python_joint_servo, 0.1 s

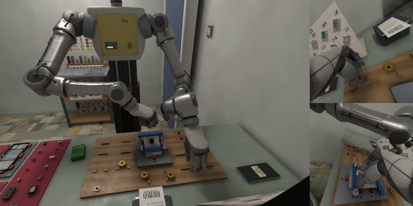R joints 49 25 -78 106 44 -46 28, 471 130 104, -17 12 -98, 38 92 4, 3, tips 17 37 122, 19 64 125, 7 48 68, -11 47 61. L joints 24 23 -26 87 7 -69 43, 694 269 75, 0 0 -100, -98 -17 0, 35, tips 14 -25 134, 25 -75 136, 7 -76 135, -11 -44 71. Torso joints 841. Base. Camera 1088 63 544, -88 14 -45, 15 99 1
right.servo_j([0.856, 0.430, -1.367, 1.849, 0.776, -0.810, 0.497])
right.gripper.move(0.003)
right.move_thumb(0.017, 0.037, 0.122)
right.move_index(0.019, 0.064, 0.125)
right.move_middle(0.007, 0.048, 0.068)
right.move_ring(-0.011, 0.047, 0.061)
left.servo_j([0.416, 0.404, -0.459, 1.523, 0.114, -1.212, 0.751])
left.gripper.move(0.035)
left.move_thumb(0.014, -0.025, 0.134)
left.move_index(0.025, -0.075, 0.136)
left.move_middle(0.007, -0.076, 0.135)
left.move_ring(-0.011, -0.044, 0.071)
torso.move(0.841)
base.move(0.000, 0.000, 0.000)

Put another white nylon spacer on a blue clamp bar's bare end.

right.servo_j([0.815, 0.306, -1.341, 1.783, 0.625, -0.884, 0.629])
right.gripper.move(0.000)
right.move_thumb(0.018, 0.046, 0.119)
right.move_index(0.020, 0.054, 0.120)
right.move_ring(-0.011, 0.046, 0.061)
left.move_index(0.025, -0.076, 0.136)
left.move_ring(-0.011, -0.043, 0.072)
